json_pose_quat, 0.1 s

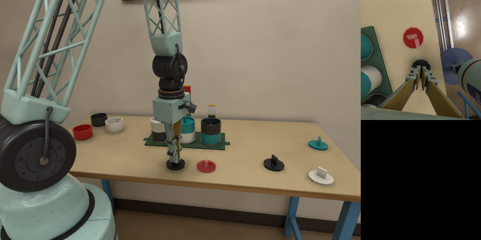R 345 -300 824, 0 0 -100, -84 54 0, 5. Base. Camera -392 -301 1289, 92 -3 -39, -5 -100 -3
{"arm": {"position": [0.345, -0.300, 0.824], "rotation": [0.000, -0.482, 0.876, -0.002], "gripper": 0.005}, "base": [0.000, 0.000, 0.000]}

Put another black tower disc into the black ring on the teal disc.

{"arm": {"position": [0.350, -0.306, 0.847], "rotation": [0.000, -0.466, 0.885, -0.002], "gripper": 0.000}}
